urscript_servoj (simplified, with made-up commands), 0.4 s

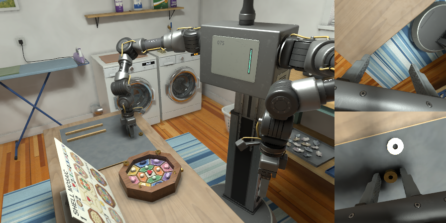R joints 76 67 -120 104 -49 -15 -40, 368 -478 24, 0 0 -100, 30 95 0, 40. L joints 104 49 -116 124 -70 -1 -87, 430 317 214, 1 -3 -100, -93 -36 0, 80. Torso joints 811. Base. Camera 1020 530 763, -61 -65 -46, -71 70 -5
right: servoj([1.3239, 1.1636, -2.0935, 1.8064, -0.8486, -0.2545, -0.6935])
right: rq_move(162)
left: servoj([1.8112, 0.8568, -2.0292, 2.1646, -1.2252, -0.0248, -1.5102])
left: rq_move(69)
set_torso([0.811])
set_base([0.000, 0.000, 0.0000])

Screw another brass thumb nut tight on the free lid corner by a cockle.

right: servoj([1.3235, 1.1623, -2.0926, 1.8080, -0.8498, -0.2556, -0.6898])
right: rq_move(255)
set_base([0.000, 0.000, -0.0001])
